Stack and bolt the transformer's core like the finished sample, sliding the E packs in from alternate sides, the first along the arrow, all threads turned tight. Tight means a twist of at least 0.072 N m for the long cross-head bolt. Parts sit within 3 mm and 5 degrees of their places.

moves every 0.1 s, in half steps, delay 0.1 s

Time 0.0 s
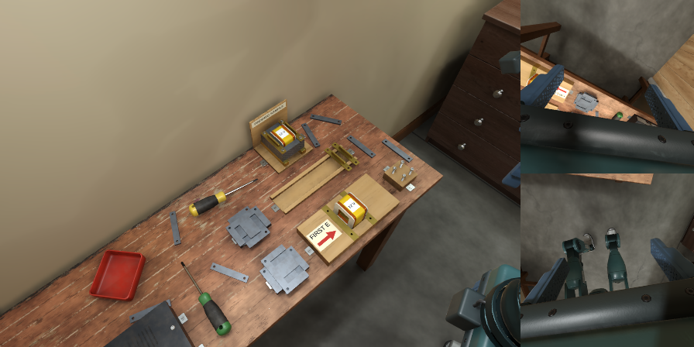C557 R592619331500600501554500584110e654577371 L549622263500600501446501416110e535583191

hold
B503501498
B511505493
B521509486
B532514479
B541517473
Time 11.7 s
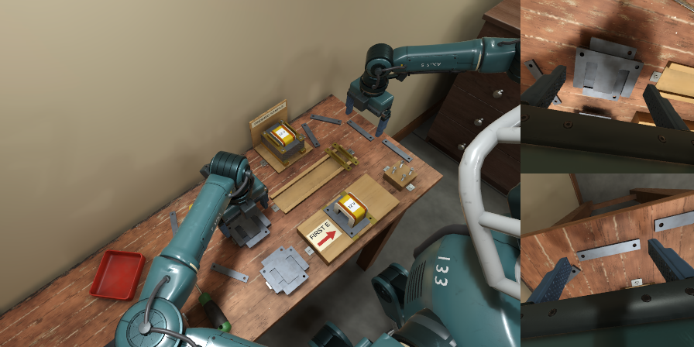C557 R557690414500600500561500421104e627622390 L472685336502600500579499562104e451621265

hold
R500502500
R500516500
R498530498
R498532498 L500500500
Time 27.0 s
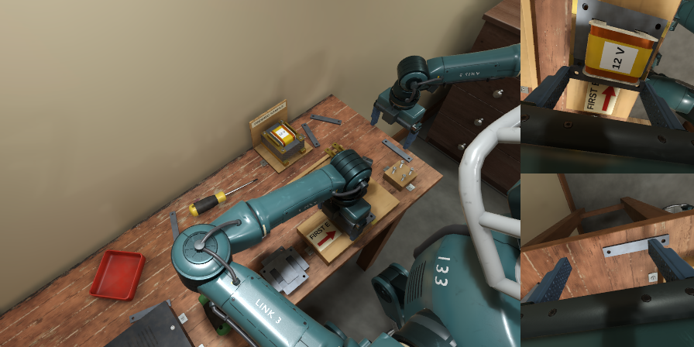C557 R573690402500600501562501422104e645620385 L528687334501600500562499421095e466622293

L504514503
hold
hold
hold
L500500500500500500510
L500500500500500500509
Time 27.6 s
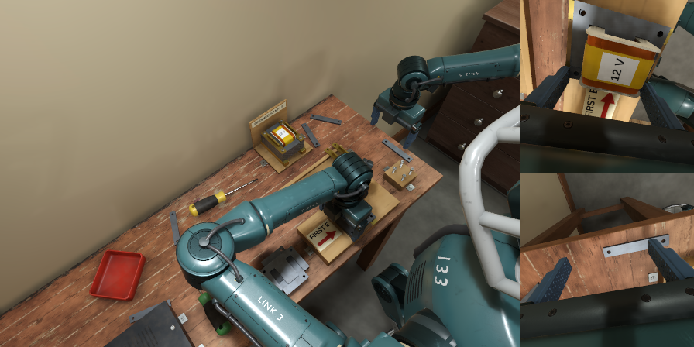C557 R573690402500600501562501422104e645620385 L528689334501600500562499421097e467623293

hold
hold
L498492498500506500500
L496476497500518500500
L482464486500538500500
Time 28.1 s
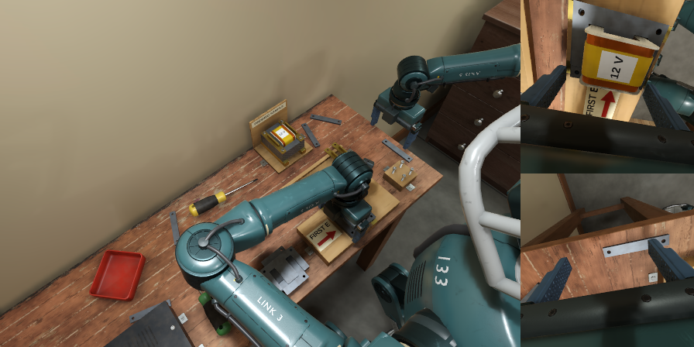C557 R573690402500600501562501422104e645620385 L528686334501600500557500418104e466622293

L457462467500562500500
L437468454500582498500
L424478444500594500500
L419488438500600500500
L417498439498600500500
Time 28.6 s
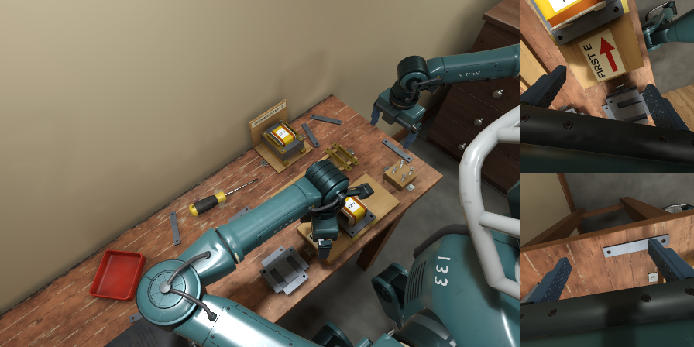C557 R573690402500600501562501422104e645620385 L511679321502600501483501401104e454619272

L422508442498596500500e468506399
L430516447500588500500e477504402
L446520459500570500500e488512429
Re502504500 L469524478498544500500
L487522492498522500500
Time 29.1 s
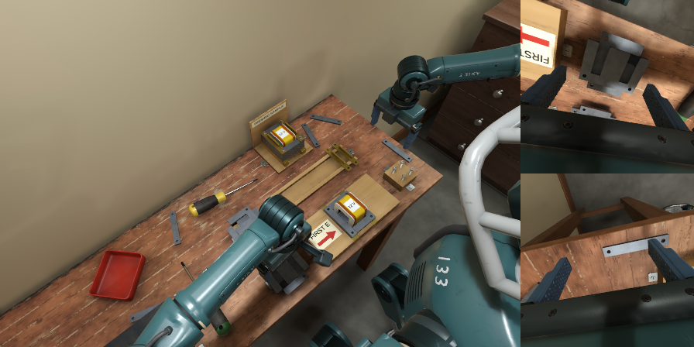C557 R573690402500600501562501422104e645620385 L495683309502600500423502436104e448622250

hold
L500500500500502502500
hold
L500500500500500500500
hold
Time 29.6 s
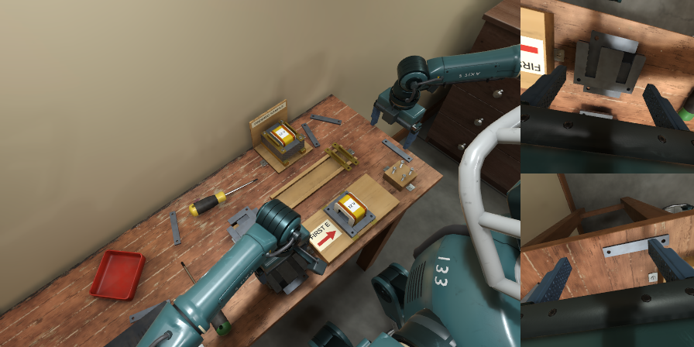C557 R573690402500600501562501422104e645621385 L494685309501600500420501439104e448623250

hold
L500516500
L500532502502498500500
L500534502
L500528500
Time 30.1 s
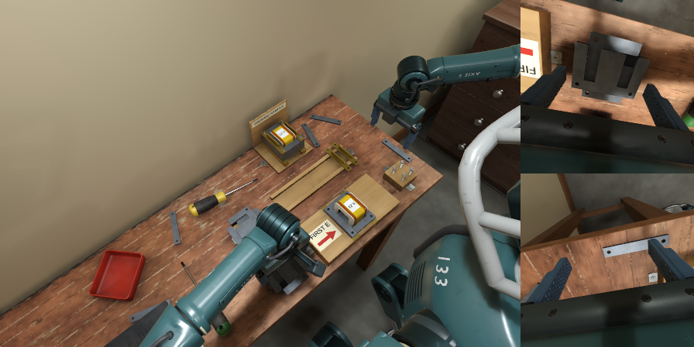C557 R573690402500600501562501422104e645621385 L494690309501600501421501439104e448626250

L500514500
L500504500500500500482
hold
hold
hold
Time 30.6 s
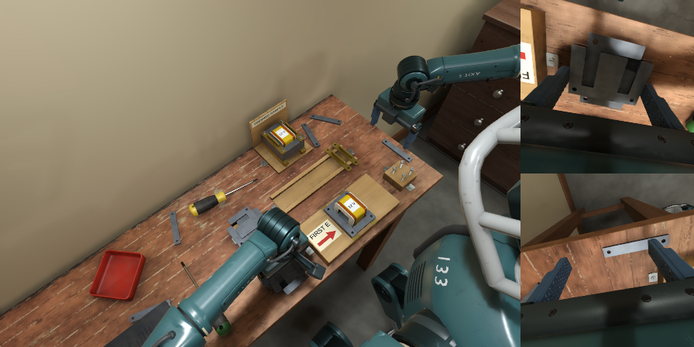C557 R573690402500600501562501422104e645621385 L494692309501600501421501439095e448627250

L502498500500498500500
L502486500500490500500
L507472505500478500500
L522462517500452500500e504478530
L538460529498426500500e507478554
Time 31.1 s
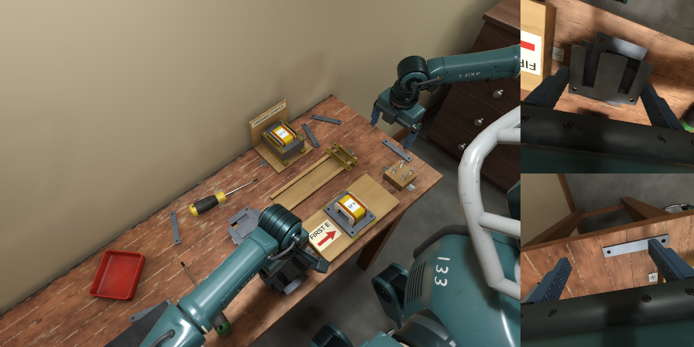C557 R573690402500600501562501422104e645621385 L497687310501600501435502424095e449624253

L551466537498412500500e514484571
L560476544500406500500e521484580
L563484548500402500500
L565490550500402500500
L560498544502408502500
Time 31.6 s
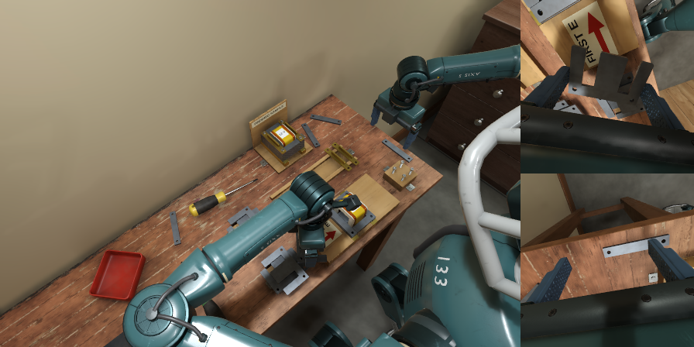C557 R573690402500600501562501422104e645621385 L513681323501600500518499402095e455621275

L551508537502418502500
L534514526500442500500
L518516514500466498500
L507512505502484498500
L502504502
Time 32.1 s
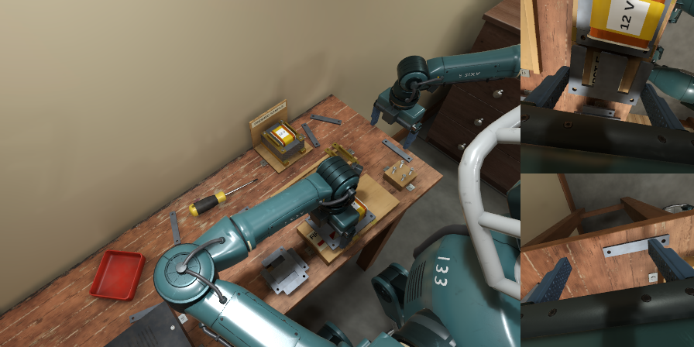C557 R573690402500600501562501422104e645621385 L521684329502600500561499421095e460622285

hold
hold
L504508501500500502500
L509516505
L513514508
L516508514
